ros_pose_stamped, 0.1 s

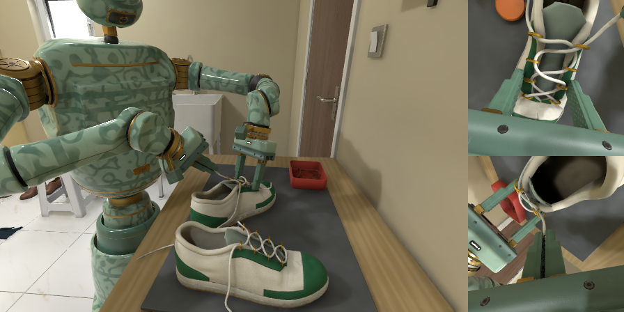R 461 22 143, 15 77 -62, -47 -50 -73, 2. L 515 99 92, -3 -26 -96, -99 11 0, 55. Base. Camera 871 -385 406, -59 72 -37, 77 64 0
right_pose: {position: {x: 0.4606, y: 0.0219, z: 0.1431}, orientation: {x: -0.864, y: 0.253, z: 0.040, w: 0.433}}
right_gripper: {position: 0.0019}
left_pose: {position: {x: 0.5149, y: 0.0995, z: 0.0918}, orientation: {x: 0.662, y: -0.738, z: 0.090, w: 0.099}}
left_gripper: {position: 0.0547}
base: {forward: 0.0000, left: 0.0000, turn_left: 0.000}

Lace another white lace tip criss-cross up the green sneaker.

right_pose: {position: {x: 0.4605, y: 0.0218, z: 0.1431}, orientation: {x: -0.864, y: 0.254, z: 0.040, w: 0.433}}
right_gripper: {position: 0.0004}
left_pose: {position: {x: 0.5141, y: 0.0995, z: 0.0918}, orientation: {x: 0.661, y: -0.738, z: 0.091, w: 0.099}}
left_gripper: {position: 0.0459}
